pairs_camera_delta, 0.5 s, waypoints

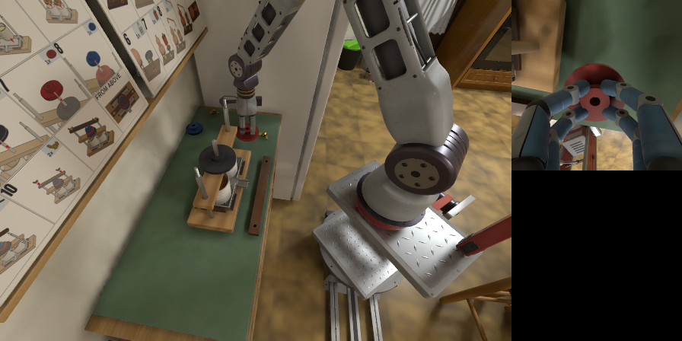R -33 -162 884, -1 61 79, -10 -79 60, 12, tips 19 -16 145, 18 12 145, -18 14 145, -18 -18 145. Base. Camera 688, 0 -61 -79

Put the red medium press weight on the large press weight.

position x=+29 y=-18 z=-119 rotation rx=-0.5 ry=+0.2 rz=-0.2 grip=-12 thumb thumb_x=-1 thumb_y=+13 thumb_z=-6 index index_x=+0 index_y=-20 index_z=-10 middle middle_x=+0 middle_y=-21 middle_z=-10 ring ring_x=+0 ring_y=+21 ring_z=-9 | base forward=+0 left=+0 turn_left=+0.0
